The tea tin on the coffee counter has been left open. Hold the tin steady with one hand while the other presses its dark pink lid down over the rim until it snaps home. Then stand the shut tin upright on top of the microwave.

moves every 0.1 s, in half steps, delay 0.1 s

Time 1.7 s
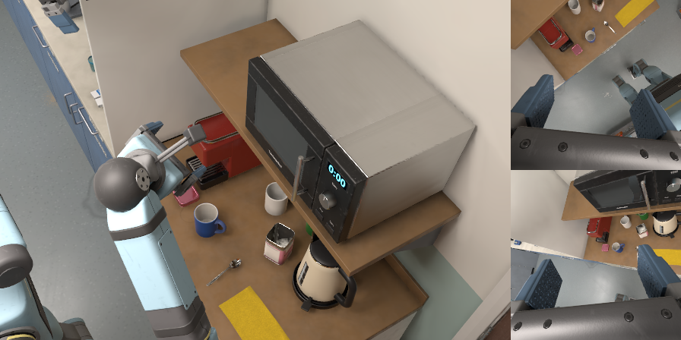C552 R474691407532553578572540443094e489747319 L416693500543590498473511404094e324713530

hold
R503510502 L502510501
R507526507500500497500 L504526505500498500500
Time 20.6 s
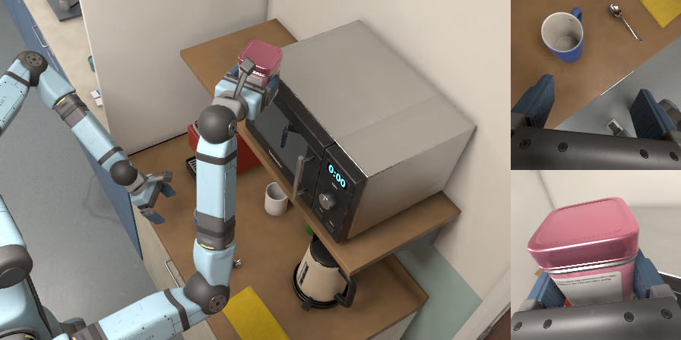C552 R515712484546509588589500454073e485794396 L447871500562577486478500402094e350790563

R595508550501502498500e488468516 Le500500500
R595514550e488462516
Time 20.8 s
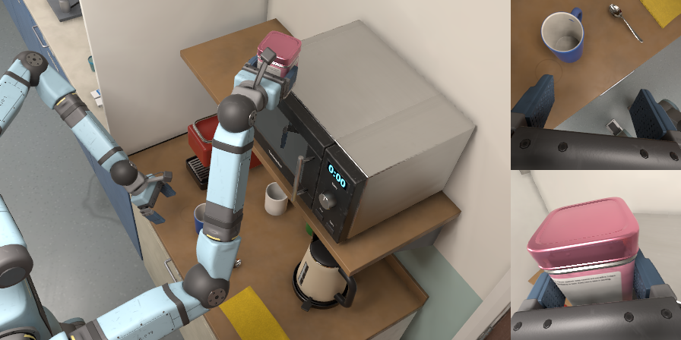C552 R526713490547509588588500453073e484790398 L447871500562577486478500402094e350790563

R587514547500502500500
R579512544
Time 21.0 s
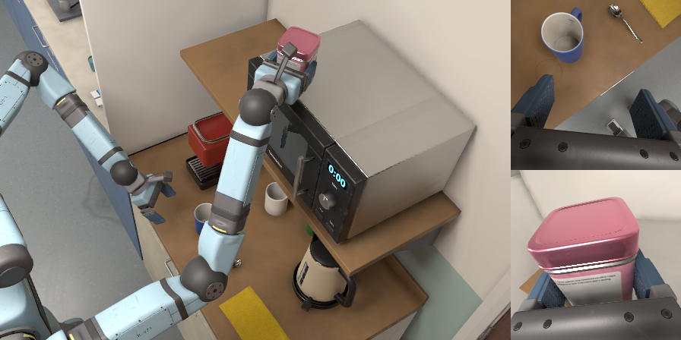C552 R536714495547509588588500453073e483785399 L447872500562577486478500402094e350790563

R565516536501502498500
R548526526
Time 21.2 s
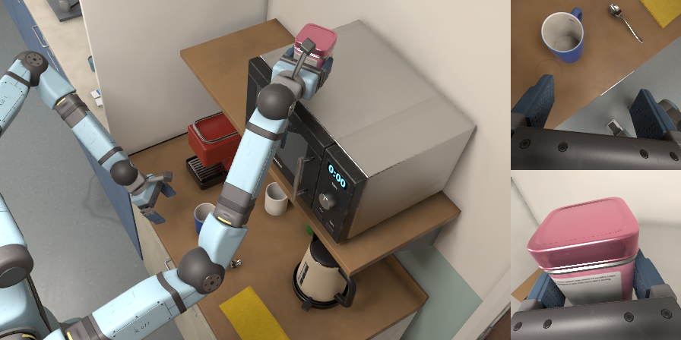C552 R544715500547509588588500452073e481779401 L447872500562577486478500402094e350790563

R528530515
R513528506
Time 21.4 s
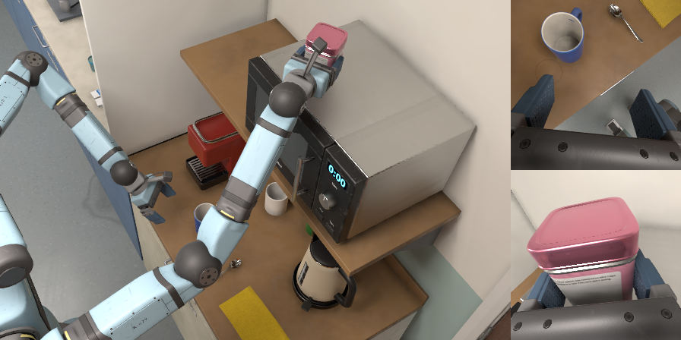C552 R549718502548509587588500452073e480779401 L447871500562577486478500402094e350790563

R503520502
R500508500
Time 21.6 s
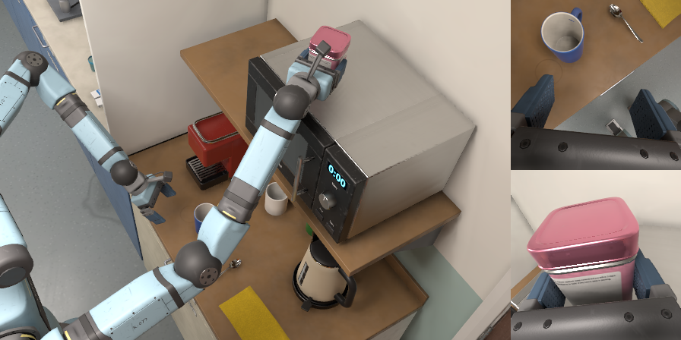C552 R550721503548509587588500452073e481781401 L447872500562577486478500402094e350790563

hold
hold
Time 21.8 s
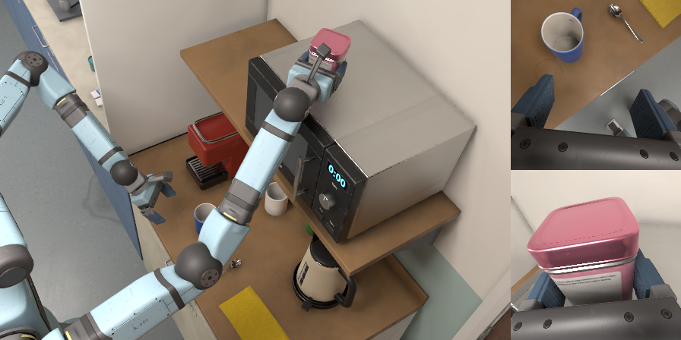C552 R550721503548509587588500452073e481781401 L447872500562577486478500402094e350790563

hold
R500502500
